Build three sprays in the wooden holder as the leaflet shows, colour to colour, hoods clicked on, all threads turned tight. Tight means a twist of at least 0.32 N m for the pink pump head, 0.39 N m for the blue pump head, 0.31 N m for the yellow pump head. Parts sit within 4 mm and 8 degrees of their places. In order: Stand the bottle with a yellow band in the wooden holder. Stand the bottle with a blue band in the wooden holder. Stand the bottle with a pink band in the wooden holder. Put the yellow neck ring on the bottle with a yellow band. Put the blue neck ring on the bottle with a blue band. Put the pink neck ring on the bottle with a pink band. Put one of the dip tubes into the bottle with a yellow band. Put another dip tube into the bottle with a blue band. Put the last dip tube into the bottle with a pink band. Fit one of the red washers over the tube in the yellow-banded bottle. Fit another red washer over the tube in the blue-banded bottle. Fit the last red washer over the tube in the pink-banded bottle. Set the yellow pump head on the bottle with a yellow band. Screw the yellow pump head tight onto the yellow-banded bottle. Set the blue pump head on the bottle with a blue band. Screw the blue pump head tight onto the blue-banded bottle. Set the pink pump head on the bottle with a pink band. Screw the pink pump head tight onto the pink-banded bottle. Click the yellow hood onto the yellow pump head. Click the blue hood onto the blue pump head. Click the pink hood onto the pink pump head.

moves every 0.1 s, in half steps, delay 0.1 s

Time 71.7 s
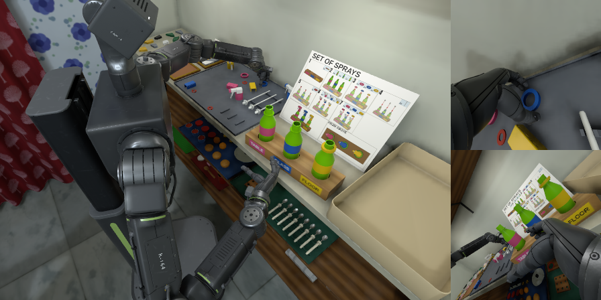C545 R520658390466500594594500534080t513490603i518589604m503590605r489590602l476588586e463660286 L542682551500600500452500412056t512495604i520427605m506426605r492467555l483467550e460617514

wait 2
Lt501495500i500505500m500505501
hold
Lt501495500i500505500
Lt500495500i500505500m500505500
Lt500495500i500505500m500505500
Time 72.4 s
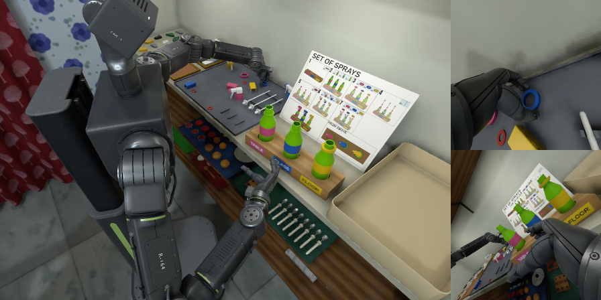C545 R520658390466500594594500534080t513490603i518589604m503590605r489590602l476588586e463660286 L543682551501600500452501412048t513491604i520432605m506427605r492467555l483467550e460617514

Li500505500
Lt500496500i500505500
Lt500500501i500501500
Lt500501500
